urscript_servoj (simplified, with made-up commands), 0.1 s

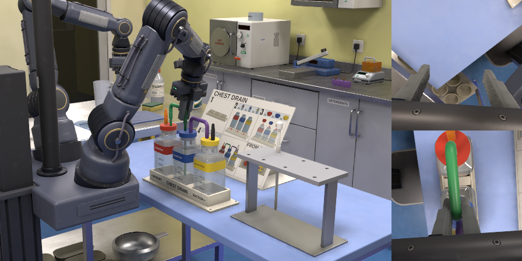R joints 14 16 35 110 -14 59 -61, 389 -104 1106, 1 29 -96, 100 -2 0, 11. L joints 8 5 14 105 -22 73 -34, 381 255 1142, 0 -1 -100, -72 -69 1, 74. Torso joints 588. Base. Camera -694 -1498 1534, 61 75 -26, 78 -63 1
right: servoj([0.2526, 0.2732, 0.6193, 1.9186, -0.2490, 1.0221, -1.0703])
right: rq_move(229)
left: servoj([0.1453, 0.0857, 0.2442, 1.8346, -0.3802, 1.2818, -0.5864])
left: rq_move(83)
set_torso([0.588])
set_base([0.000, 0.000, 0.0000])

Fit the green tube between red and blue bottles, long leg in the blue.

right: servoj([0.2424, 0.2885, 0.6096, 1.9346, -0.2766, 0.9984, -1.0503])
right: rq_move(238)
left: servoj([0.1452, 0.0863, 0.2443, 1.8330, -0.3800, 1.2833, -0.5867])
